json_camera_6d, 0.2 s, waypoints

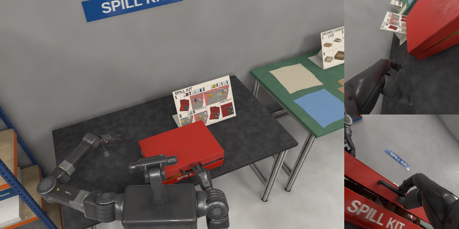R 128 312 1608, -34 -40 85, -16 -87 -47, 1, tips 15 38 124, 23 54 125, 6 54 125, -10 41 58, -22 41 53. L -347 187 1684, -5 50 86, -72 58 -38, 90, tips 15 6 125, 24 -99 126, 6 -99 126, -10 -40 66, -21 -39 60. Base. Camera 1484, -5 -70 -71
{"right": {"position": [0.128, 0.312, 1.608], "rotation": [-0.928, 0.294, -0.228, -0.161, -0.869, -0.468], "gripper": 0.001, "thumb": [0.015, 0.038, 0.124], "index": [0.023, 0.054, 0.125], "middle": [0.006, 0.054, 0.125], "ring": [-0.010, 0.041, 0.058], "little": [-0.022, 0.041, 0.053]}, "left": {"position": [-0.347, 0.187, 1.684], "rotation": [0.691, 0.642, -0.333, -0.721, 0.579, -0.381], "gripper": 0.090, "thumb": [0.015, 0.006, 0.125], "index": [0.024, -0.099, 0.126], "middle": [0.006, -0.099, 0.126], "ring": [-0.010, -0.040, 0.066], "little": [-0.021, -0.039, 0.060]}, "base": [0.000, 0.000, 0.000]}

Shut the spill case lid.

{"right": {"position": [0.129, 0.320, 1.613], "rotation": [-0.928, 0.301, -0.221, -0.172, -0.871, -0.460], "gripper": 0.000, "thumb": [0.015, 0.042, 0.122], "index": [0.022, 0.053, 0.124], "middle": [0.006, 0.054, 0.125], "ring": [-0.010, 0.042, 0.058], "little": [-0.022, 0.041, 0.052]}, "left": {"position": [-0.347, 0.188, 1.684], "rotation": [0.691, 0.641, -0.334, -0.721, 0.578, -0.382], "gripper": 0.089, "thumb": [0.015, 0.005, 0.125], "index": [0.024, -0.099, 0.126], "middle": [0.006, -0.099, 0.126], "ring": [-0.010, -0.040, 0.066], "little": [-0.021, -0.039, 0.059]}, "base": [0.000, 0.000, 0.000]}
